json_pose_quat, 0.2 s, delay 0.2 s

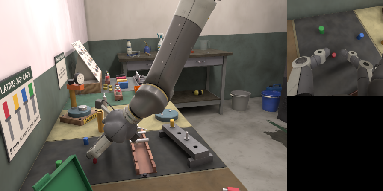R 798 -59 55, 67 -28 -69, -31 -95 8, 27, tips 0 -26 176, 30 124 157, 0 25 178, -30 125 157. Camera 687 592 425, -7 -95 -30, -100 9 -4
{"arm": {"position": [0.798, -0.059, 0.055], "rotation": [0.098, 0.910, -0.131, 0.381], "gripper": 0.027, "thumb": [0.000, -0.026, 0.176], "index": [0.030, 0.124, 0.157], "middle": [0.000, 0.025, 0.178], "ring": [-0.030, 0.125, 0.157]}}

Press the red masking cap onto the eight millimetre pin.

{"arm": {"position": [0.798, -0.058, 0.051], "rotation": [0.096, 0.910, -0.131, 0.382], "gripper": 0.026, "thumb": [0.000, -0.024, 0.176], "middle": [0.000, 0.022, 0.178], "ring": [-0.030, 0.124, 0.157]}}
